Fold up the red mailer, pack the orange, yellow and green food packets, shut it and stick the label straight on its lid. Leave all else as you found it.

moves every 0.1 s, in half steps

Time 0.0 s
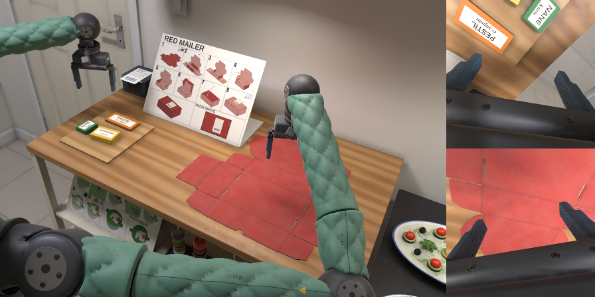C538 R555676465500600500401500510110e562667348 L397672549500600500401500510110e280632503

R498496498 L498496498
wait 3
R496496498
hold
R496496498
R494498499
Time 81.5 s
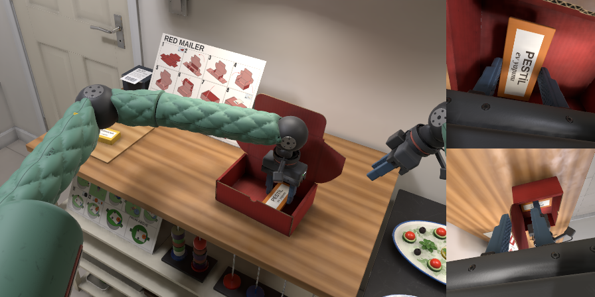C538 R596652425458586528445500417030e622635287 L547697445500600500417500556054e422637465

L498548496500500500500e514536502
L498522498e512522501
L496506498500500500512e512512499
hold
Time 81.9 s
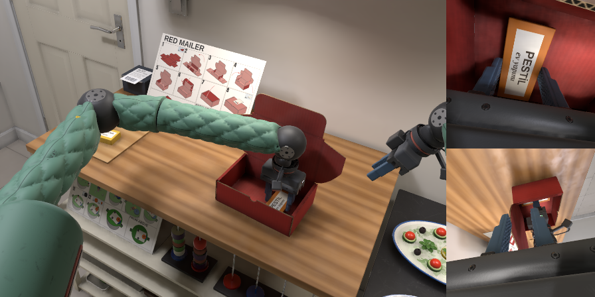C538 R596652424458586528445500417030e622635286 L547702445500600500417500556054e422640465

hold
hold
hold
hold
L498454500
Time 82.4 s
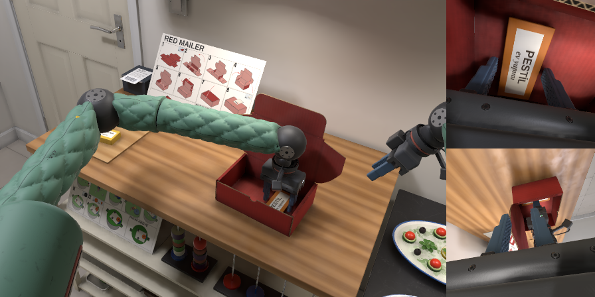C538 R596652425458586528445500417030e622635287 L547701445500600500417500556066e422640465

L494406501
L479372508e491446491
L456376519e471448495
L420408541e434468507
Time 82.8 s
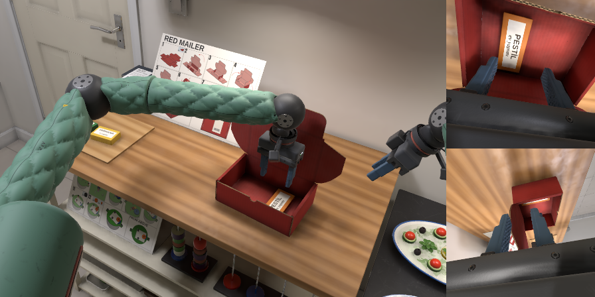C538 R596652424458586528445500417030e622635287 L541677448500600500417500556066e417630464

L388454561500502500514e401498519
L367484573500514500500e384518523
L367496571498528500500e383528519
L365500569498538502500e381530513
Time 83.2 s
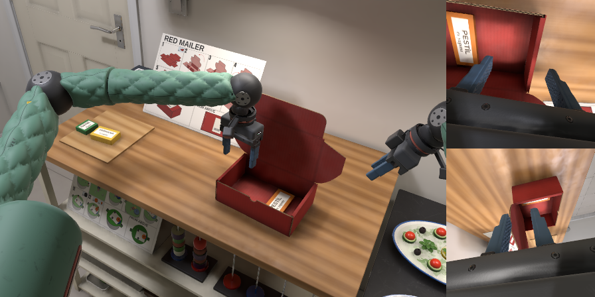C538 R596652425458587528445500417030e622635287 L515674463501600500425501566080e392630468

L368500567500542502500e386530506
L367500569500544500500e383530501
L363500571500544500500
L363500571500544500500
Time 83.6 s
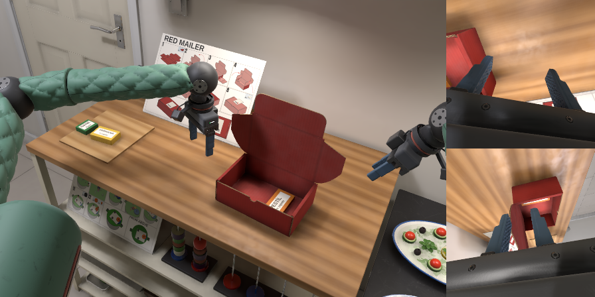C538 R596652424458586528445500417030e622636286 L487675477501600500449500586080e365635468

L367500569500544502500e396534485
L369502571500542502500e399524479
L365500571500544502500e401526475
L367500569500544500500e406530472
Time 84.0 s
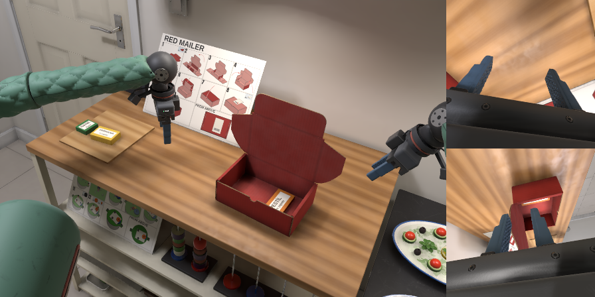C538 R596652425458586528445500417030e622636286 L460675491500600500478500598080e341641463

L367500569500544500500e416528471
L365500571500544500500e418522467
L369502569502542500500
L369510569502544502500
